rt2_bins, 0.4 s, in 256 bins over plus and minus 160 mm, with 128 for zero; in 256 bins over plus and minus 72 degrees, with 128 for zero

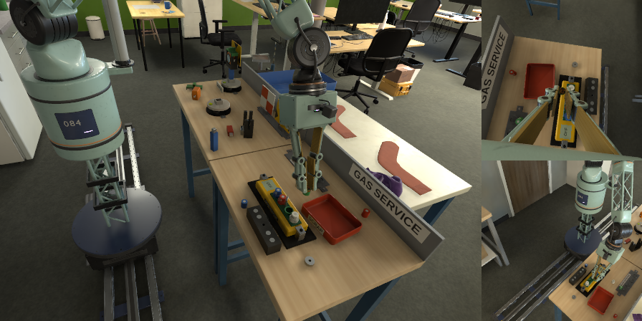R 782 607 150, 35 -1 -94, -1 -100 0, 17. Camera 1197 209 646, -71 33 -62, 38 92 5

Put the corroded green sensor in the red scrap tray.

0 143 182 90 128 128 128 255
